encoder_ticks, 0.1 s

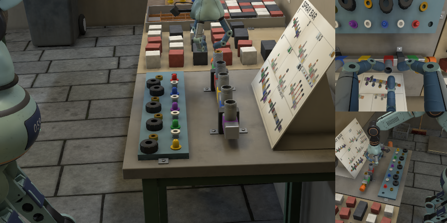R joints -12 34 80 -1 58 -47, 559 118 144, 1 1 -100, 51 86 1, 30, tips 0 -23 133, 20 11 132, -20 11 132. Torso joints 282. Base. Camera 447 -1407 647, -1 91 -41, 100 -1 -4
1915,2438,2956,2031,2708,1517,30,0,-23,133,20,11,132,-20,11,132,282,0,0,2048

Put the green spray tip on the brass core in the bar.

1968,2391,3040,2037,2673,1463,30,0,-23,132,20,11,133,-19,11,133,282,0,0,2048
